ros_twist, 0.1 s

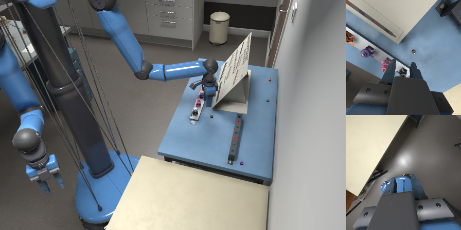R 399 -280 228, 24 -5 -97, -20 -98 0, 40. L 379 535 137, -1 0 -100, 86 -50 -1, 40. Base. Camera 1067 -228 1067, -56 43 -71, 64 77 -4

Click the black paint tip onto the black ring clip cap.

right_twist: {linear: {x: 0.000, y: 0.000, z: 0.000}, angular: {x: 0.00, y: 0.00, z: 0.00}}
right_gripper: {position: 0.040}
left_twist: {linear: {x: 0.108, y: 0.000, z: -0.100}, angular: {x: -0.01, y: -0.02, z: 0.84}}
left_gripper: {position: 0.040}
cmd_vel: {linear: {x: 0.000, y: 0.000}, angular: {z: 0.00}}
